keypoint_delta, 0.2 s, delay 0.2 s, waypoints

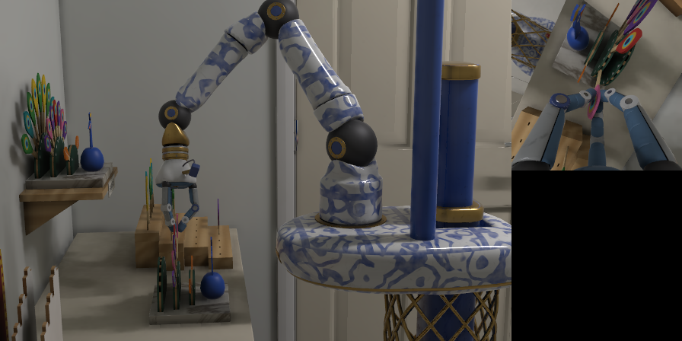R -183 460 1622, 2 94 -34, -100 0 -6, 0, tips 0 -8 146, 4 4 145, -5 4 145. Base. Camera 1394, 0 20 98, 100 1 0

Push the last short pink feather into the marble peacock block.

R499508492544501504457500497t500531476i466479463m534479463 B500500500
